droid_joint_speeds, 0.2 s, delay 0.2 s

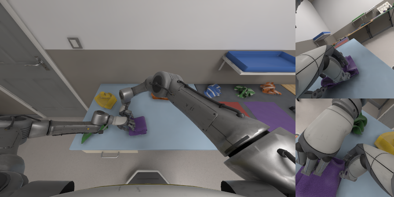R joints 90 -6 -140 43 -21 44 130, 550 143 804, -13 -48 -87, 0 87 -49, 24, tips 15 31 134, 25 71 135, 6 71 135, -11 71 131. L joints 41 58 -92 95 -12 27 57, 452 132 804, -6 -41 -91, -10 91 -41, 26, tips 15 -30 134, 25 -72 136, 6 -72 135, -11 -73 131. Torso joints 802. Base. Head 0 48. Camera 135 3 1499, 67 0 -75, 0 -100 0

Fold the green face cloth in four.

[0.06, 0.26, 0.25, 0.36, -0.06, -0.28, -0.03, 0.77, 0.000, 0.000, 0.000, 0.000, 0.000, 0.000, 0.000, 0.000, 0.000, 0.000, 0.000, 0.000, 0.38, 0.16, -0.34, 0.25, -0.17, -0.24, 0.36, 0.75, 0.000, 0.000, 0.000, 0.000, 0.000, 0.000, 0.000, 0.000, 0.000, 0.000, 0.000, 0.000, -0.004, 0.000, 0.000, 0.00, 0.00, 0.00]
